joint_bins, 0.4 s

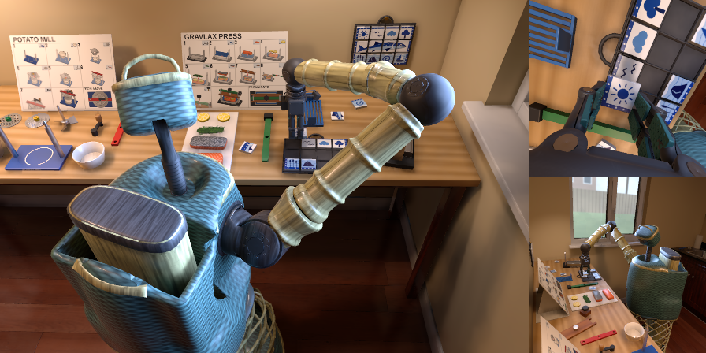R joints 145 39 49 123 -55 -71 131, 571 -135 78, 0 -1 -100, -93 -36 0, 49. Torso joints 427. Base. Camera -516 -502 997, 64 29 -71, 38 -92 -4

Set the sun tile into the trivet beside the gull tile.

125 120 126 133 127 140 143 90 128 128 128 128
